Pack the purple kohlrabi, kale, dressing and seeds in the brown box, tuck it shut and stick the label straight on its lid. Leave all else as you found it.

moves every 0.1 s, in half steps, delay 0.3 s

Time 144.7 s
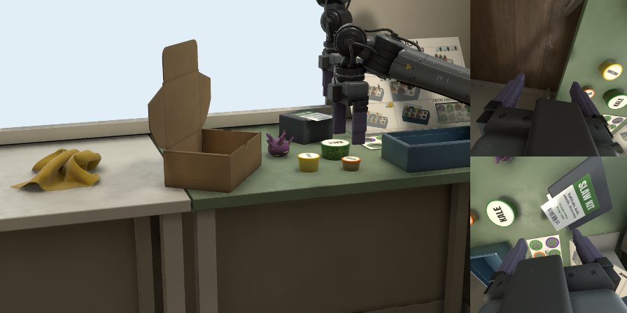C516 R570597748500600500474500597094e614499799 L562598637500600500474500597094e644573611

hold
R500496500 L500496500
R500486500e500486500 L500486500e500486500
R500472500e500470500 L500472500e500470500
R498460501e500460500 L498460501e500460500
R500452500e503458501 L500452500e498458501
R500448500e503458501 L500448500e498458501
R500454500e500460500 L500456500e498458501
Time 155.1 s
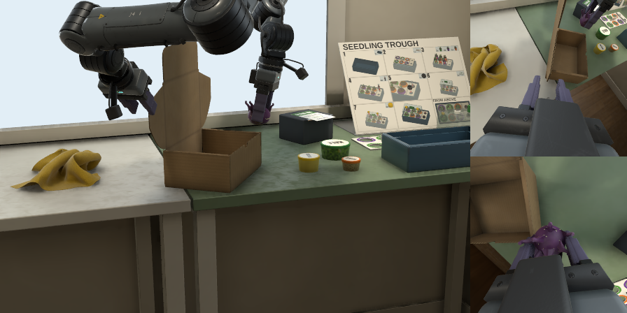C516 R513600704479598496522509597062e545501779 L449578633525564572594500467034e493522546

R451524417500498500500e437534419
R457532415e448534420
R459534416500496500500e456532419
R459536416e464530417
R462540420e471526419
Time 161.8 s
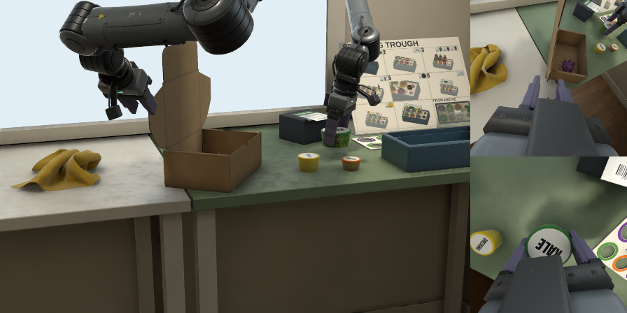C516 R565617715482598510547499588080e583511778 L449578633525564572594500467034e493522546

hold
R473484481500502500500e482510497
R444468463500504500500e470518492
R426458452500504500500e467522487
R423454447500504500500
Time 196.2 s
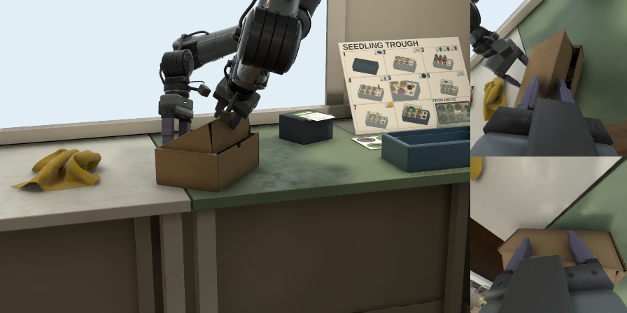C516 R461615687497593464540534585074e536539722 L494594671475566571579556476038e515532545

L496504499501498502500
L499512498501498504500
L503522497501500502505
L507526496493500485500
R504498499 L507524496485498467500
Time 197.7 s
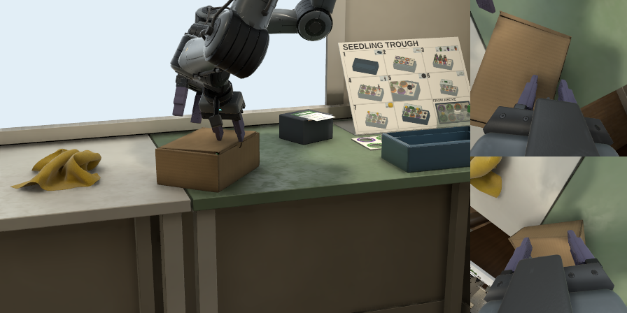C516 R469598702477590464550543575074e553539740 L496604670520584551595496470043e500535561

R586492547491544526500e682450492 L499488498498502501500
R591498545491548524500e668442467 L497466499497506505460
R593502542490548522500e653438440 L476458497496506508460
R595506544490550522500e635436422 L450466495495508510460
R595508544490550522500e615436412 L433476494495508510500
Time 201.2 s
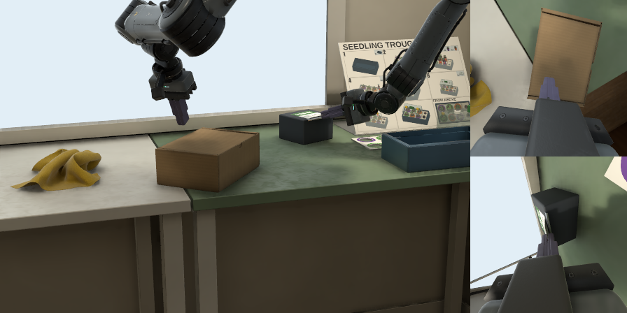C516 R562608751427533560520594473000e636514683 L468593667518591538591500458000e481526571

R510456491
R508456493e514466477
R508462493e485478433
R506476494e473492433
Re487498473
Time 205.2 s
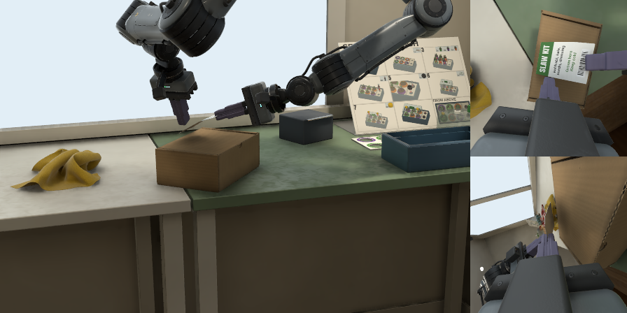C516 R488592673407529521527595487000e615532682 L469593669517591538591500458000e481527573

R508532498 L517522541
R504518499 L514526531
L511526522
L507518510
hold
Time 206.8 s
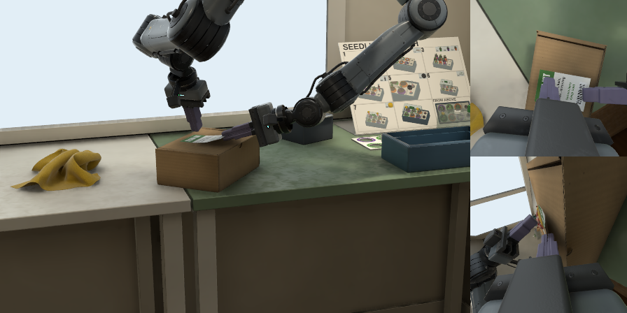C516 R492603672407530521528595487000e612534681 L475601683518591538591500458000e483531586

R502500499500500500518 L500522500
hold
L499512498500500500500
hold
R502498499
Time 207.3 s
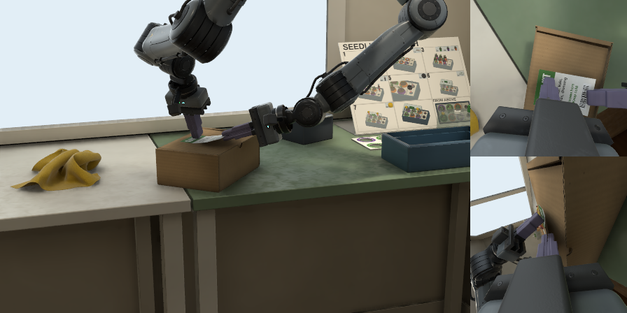C516 R492603671407530521528595487000e612534681 L475605683518591538591500458000e484531586

R512488498
R524478497
R541476496
R556476499
R570474516
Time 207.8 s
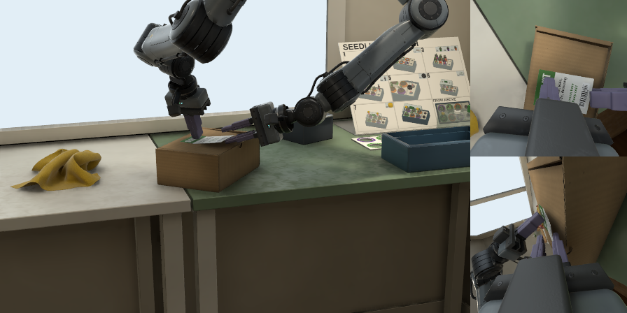C516 R493602671407530521528595487018e613533681 L475606683518590539590500457000e484532586

R576474535 L501508497
R576474543 L507498496
R571476541e555460542 L518486490
R558480532 L538488482
R541486523 L551500476
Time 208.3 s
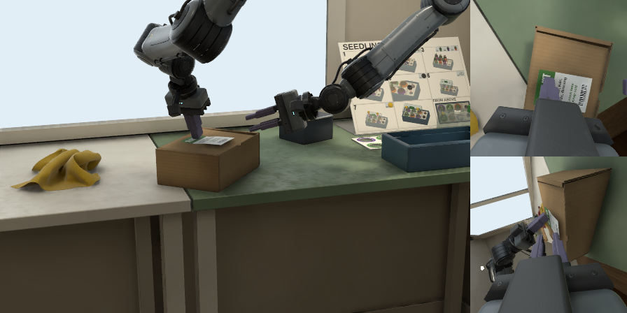C516 R509595674407530521528595487018e627524685 L475606683518590539590500457000e484532586

R520494511 L536516482
R505498503 L512522492
L500514500
L500508500
L505496496
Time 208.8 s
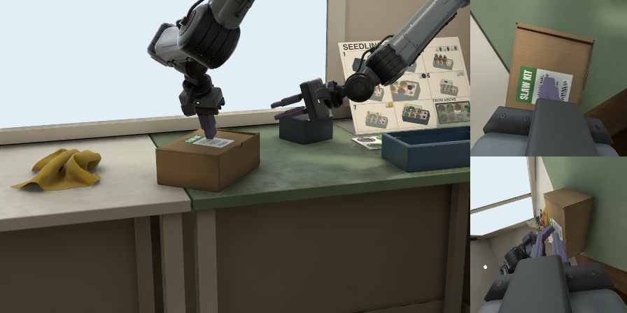C516 R523591682407530521528595487018e638516693 L484605678518591538591500458000e488534580

L517486493
L537488484
L547500477
L534514483
L511522495
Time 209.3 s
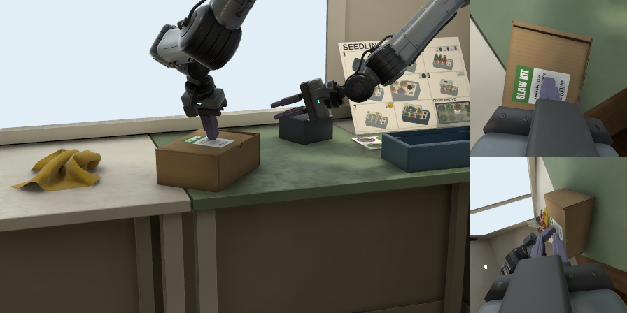C516 R523591682407530521528595487018e638516693 L486605678518591538591500458000e489534578

L500516500
hold
hold
hold
R500500500500500500540 L501484497
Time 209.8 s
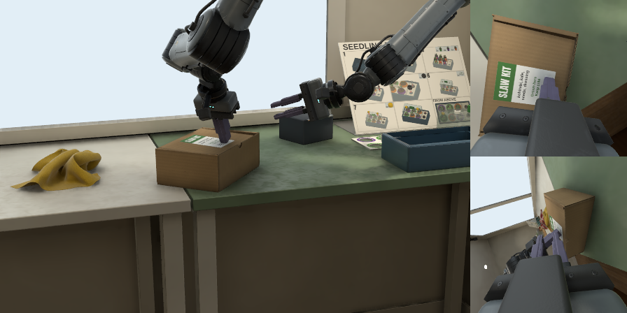C516 R522591682407530521528595487018e638516693 L493606675518590539591500458000e492535574

R500500500500500500540 L500458492498500501540
R500500500500500500540 L490440468500500500540
R500500500500500500539 L483442440500500500540
L482450422500500500540
L484458421499502498540
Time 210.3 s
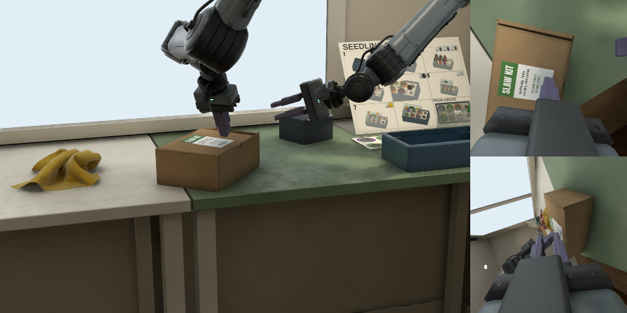C516 R523591682407530521528595487028e638516693 L492600673517591538591501458000e491534573

L485468433499502498540
L490478453500500500537
L497488476
L498496492
hold
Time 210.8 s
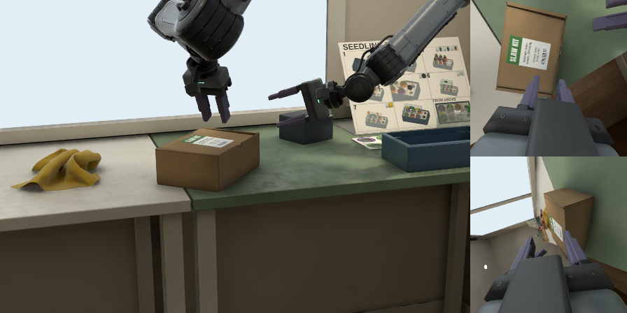C516 R523591682407530521528595487059e638516693 L488588654518591538590500457045e489526556

hold
hold
hold
hold
hold
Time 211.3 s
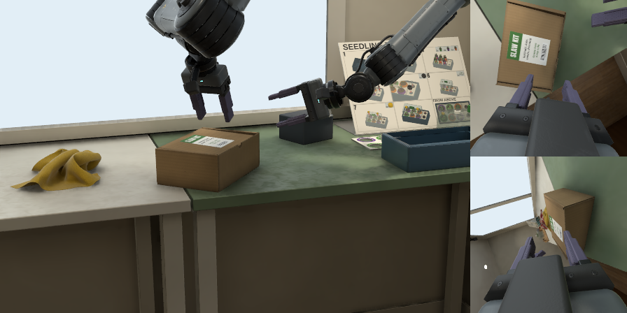C516 R523591682407530521528595487059e638516693 L488587652518591538590500457060e489525553

hold
hold
hold
hold
hold
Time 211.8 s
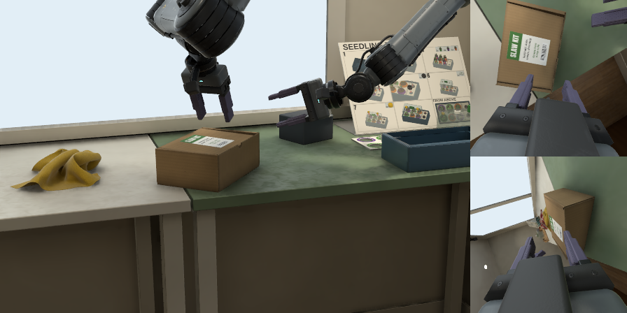C516 R523591682407530521528595487059e638516693 L488587652518591538590500457060e489525553

done
